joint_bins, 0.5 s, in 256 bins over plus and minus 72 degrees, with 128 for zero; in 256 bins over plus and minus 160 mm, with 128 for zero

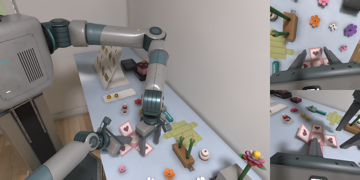R joints 61 16 -99 108 -145 36 -149, 474 200 18, 16 75 -64, 98 -21 0, 0. L joints 86 39 -107 103 -98 72 -126, 586 204 46, 0 0 -100, -21 -98 0, 78. Torso joints 735. Base. Camera 808 -216 688, -47 67 -58, 82 57 -1

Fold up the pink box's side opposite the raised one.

128 128 128 128 128 128 128 0 125 127 127 125 126 126 127 156 128 128 128 128
